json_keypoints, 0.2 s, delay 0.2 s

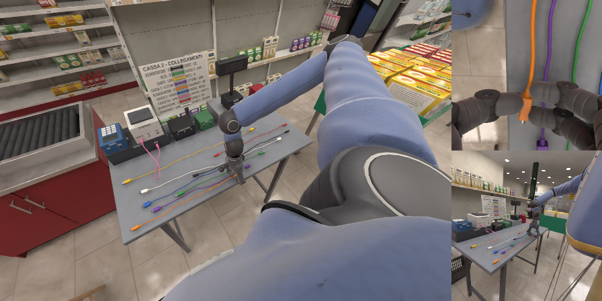R 458 -362 21, 1 -8 -100, 99 -12 2, 5, tips 0 -15 158, 15 12 159, -15 13 160. Base. Head -36 50. Camera 118 -54 775, 52 -38 -77, -59 -81 0
{"arm": {"points": [457.7, -352.1, 140.8, 446.2, -360.4, 21.0, 470.6, -363.4, 21.4], "thumb": [0.0, -14.9, 158.2], "index": [15.2, 11.7, 158.7], "middle": [-15.2, 12.5, 159.9]}, "base": [0.0, 0.0, 0.000], "head": [-0.630, 0.868]}

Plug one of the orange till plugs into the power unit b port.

{"arm": {"points": [507.9, -334.0, 181.7, 502.2, -345.5, 62.0, 521.8, -341.6, 62.3], "thumb": [0.0, -3.1, 150.4], "index": [15.2, 2.0, 153.8], "middle": [-15.2, 1.1, 154.1]}}
